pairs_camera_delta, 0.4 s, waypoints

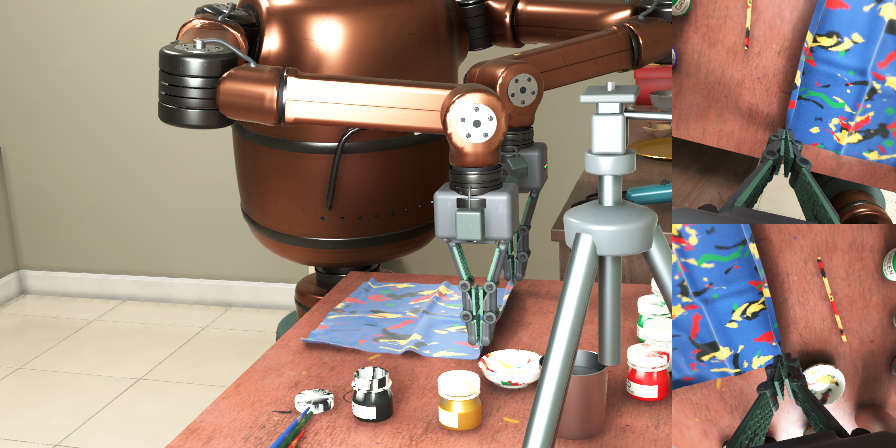R 181 131 1294, 6 97 25, 94 2 -33, 2. L 264 63 1526, 7 96 25, -94 -2 33, 2. Camera 511, -7 -96 -26

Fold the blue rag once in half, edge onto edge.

R: position x=-83 y=-86 z=+6 rotation rx=+0.3 ry=+0.1 rz=+0.0 grip=-2 | L: position x=-81 y=-89 z=+4 rotation rx=+0.2 ry=-0.3 rz=-0.3 grip=-2
